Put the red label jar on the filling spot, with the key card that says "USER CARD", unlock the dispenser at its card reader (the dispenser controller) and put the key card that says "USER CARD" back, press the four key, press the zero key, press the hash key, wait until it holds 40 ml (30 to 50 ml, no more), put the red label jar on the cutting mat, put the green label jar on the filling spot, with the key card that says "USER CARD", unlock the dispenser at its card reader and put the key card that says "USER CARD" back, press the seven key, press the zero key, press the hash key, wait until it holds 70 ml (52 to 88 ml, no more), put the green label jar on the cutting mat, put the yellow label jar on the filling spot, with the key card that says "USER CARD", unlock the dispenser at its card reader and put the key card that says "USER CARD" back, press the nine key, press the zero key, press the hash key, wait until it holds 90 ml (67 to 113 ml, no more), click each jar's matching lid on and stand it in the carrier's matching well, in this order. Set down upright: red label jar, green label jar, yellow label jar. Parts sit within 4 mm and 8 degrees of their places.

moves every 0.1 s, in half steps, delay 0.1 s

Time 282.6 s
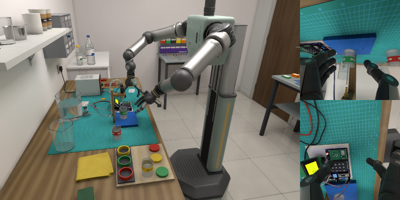C525 R465658606500600500599500516080t500450645i523601631m500548646r477602629e499558664 L483655542430571506491500400069t500544645i523458646m500457646r477458646e536576459

R460508602500502500500t500505499m500494498e513486533
R477510607500504500500t500508495m500491494
R499512610500504500500t500511490m500492494
R510512610502506501500t500507492m500495494
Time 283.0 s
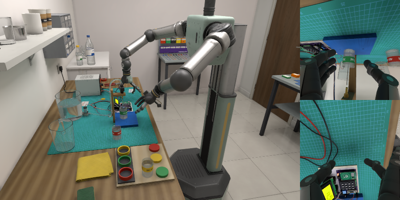C525 R457661631501600500599499514064t500458641i523600631m500539642r477602629e505555675 L483656542430571506491500400069t500544645i523458646m500457646r477458646e536576459

R514514612502506501500t500504493m500497494
R512514611500506500500t500501501i500502498m500497500r500499501
R513514609500506500500t500498502m500500499r500501500
R514512607502506501500t500500499
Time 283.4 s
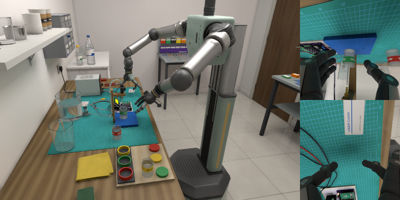C525 R458664652501600500600499510056t500462636i523600632m500536638r477602629e512554684 L483655543430571506491500400069t500544645i523458646m500457646r477458646e536576459

R512510599501506503500t500501502i500502498m500495498r500499501
R512510588500506500500t500499500i500503497m500500498r500499500
R509506561500504500500t500501500m500499500
R505502535t500505497i500502498m500496499r500500499
